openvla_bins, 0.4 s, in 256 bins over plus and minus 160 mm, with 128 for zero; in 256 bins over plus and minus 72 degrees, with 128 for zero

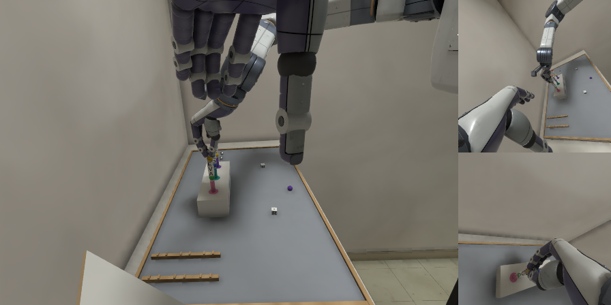R -51 -2 579, 7 92 39, -79 -19 59, 1, tips 14 39 124, 23 51 124, 7 58 126, -10 43 56, -22 42 51. L 18 -37 198, -4 80 60, 41 56 -72, 96, tips 15 12 123, 21 -106 124, 4 -106 125, -13 -107 122, -28 -104 102. Base. Camera 408, -7 -92 -39

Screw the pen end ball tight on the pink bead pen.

128 128 128 125 93 114 0 123 114 133 129 129 128 130 139 133 128 128 128 128 128 128 128 128 128 128 128 128 255 128 128 128 128 128 128 128 128 128 128 128 128 128 128 128 128 128 128
